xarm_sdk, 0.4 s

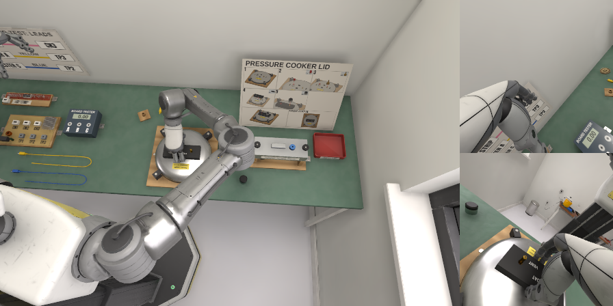R 477 -127 69, 0 0 -100, -96 -26 0, 49, tips 13 17 134, 26 83 135, 6 83 135, -11 46 60. L 505 436 359, 0 0 -100, -100 0 0, 104, tips 9 10 133, 25 -112 135, 7 -113 135, -11 -113 131. Base. Camera 149 -454 1084, 35 13 -93, 33 -95 -1
right.set_servo_cartesian([477.3, -126.9, 68.7, -179.8, -0.2, -74.7])
right.set_gripper_position(403)
right.move_thumb(13.1, 17.3, 134.1)
right.move_index(25.9, 82.6, 135.3)
right.move_middle(6.2, 82.7, 135.0)
right.move_ring(-10.8, 46.3, 60.0)
left.set_servo_cartesian([505.1, 435.8, 358.8, 179.9, -0.1, -90.0])
left.set_gripper_position(850)
left.move_thumb(8.8, 9.9, 133.1)
left.move_index(24.9, -112.5, 134.8)
left.move_middle(6.5, -112.5, 135.3)
left.move_ring(-11.3, -113.1, 131.3)
base.move(0.0, 0.0, 0.0)

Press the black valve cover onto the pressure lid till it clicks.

right.set_servo_cartesian([479.5, -125.9, 67.6, -179.9, -0.1, -74.7])
right.set_gripper_position(279)
right.move_thumb(19.1, 64.4, 118.1)
right.move_index(23.8, 58.8, 129.5)
right.move_middle(5.5, 56.1, 125.1)
right.move_ring(-10.8, 45.7, 60.3)
left.set_servo_cartesian([505.0, 436.3, 358.6, 179.9, -0.1, -90.0])
base.move(0.1, -0.1, 0.0)
